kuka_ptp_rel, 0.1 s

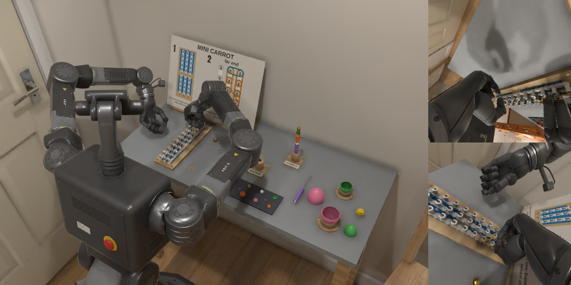R joints 98 3 -83 58 102 -67 -35, 573 106 35, 0 -9 -100, 4 100 -9, 0, tips 17 42 106, 19 51 109, 7 45 63, -10 43 56, -22 42 51. L joints -55 135 47 83 153 -81 107, 479 187 60, -25 -93 -28, 38 -36 85, 1, tips 18 -35 106, 18 -59 108, 6 -43 74, -10 -40 66, -22 -39 59. Torso joints 167. Base. Camera -419 -680 1132, 59 42 -69, 54 -84 -5

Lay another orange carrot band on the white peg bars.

R: PTP_REL {A1 -0.53, A2 0.78, A3 0.34, A4 1.10, A5 -0.20, A6 1.10, A7 0.05}
L: GRIP(1.1)
